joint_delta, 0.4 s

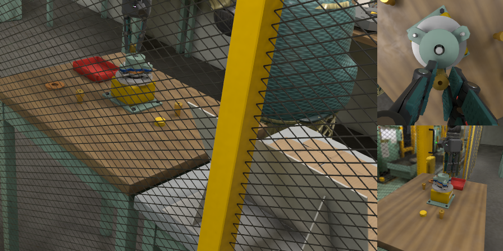R joints 156 28 31 110 -40 -67 3, 656 -183 175, 1 -1 -100, 60 -80 1, 20. Torso joints 431. Camera 1785 897 726, -71 -53 -46, -64 76 12

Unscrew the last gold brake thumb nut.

R430582615498410427031480
